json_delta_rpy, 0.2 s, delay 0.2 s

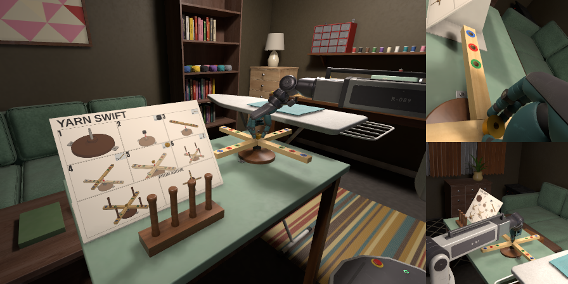R 638 233 99, 0 0 -100, 62 79 0, 21, tips 15 30 122, 24 66 123, 6 66 123, -8 30 72, -16 31 63. Base. Camera 68 926 400, 73 -58 -36, -62 -79 0

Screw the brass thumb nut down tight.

{"arm": {"position": {"x": -0.2, "y": 0.4, "z": -0.1}, "rotation": {"roll": -0.3, "pitch": 0.1, "yaw": -22.9}, "grip": 0.07, "thumb": {"thumb_x": 0.2, "thumb_y": 0.9, "thumb_z": 0.5}, "ring": {"ring_x": 0.1, "ring_y": -0.7, "ring_z": -2.2}}}
